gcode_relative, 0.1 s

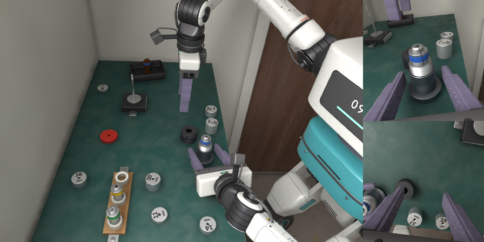R 415 -314 920, 4 -2 -100, -30 -95 1, 70. L 396 -180 830, -10 -93 -34, -99 10 0, 66. Base. Camera 657 290 1428, -27 -69 -67, -94 33 4

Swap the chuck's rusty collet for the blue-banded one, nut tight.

T1 G91 G1 X-1.6 Y14.4 Z-6.2 A0.2 B0.6 C4.5 S69.8
